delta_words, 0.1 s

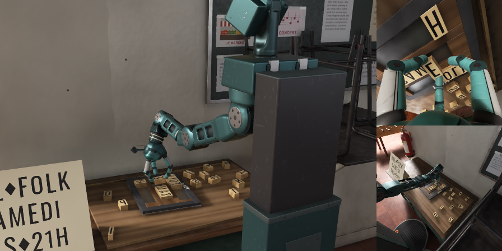R -125 688 1606, 8 99 13, 64 -15 76, 50, tips 0 -36 152, 26 15 151, -30 17 153. Base. Camera 765, 0 28 96, 100 -1 0

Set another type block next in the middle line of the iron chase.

R down 4 near 1 tipaway 1 close 15t500504499i500500500m504497499 B500500500
